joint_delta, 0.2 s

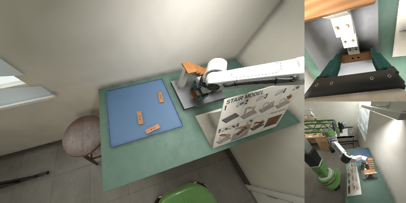R joints 66 89 -129 108 69 -50 -38, 781 -199 56, 9 -1 -100, -100 1 -9, 83. Torso joints 567. Base. Head -17 60. Camera 506 175 611, 48 -15 -87, -29 -96 0

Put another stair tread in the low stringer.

R499495498495496501500491
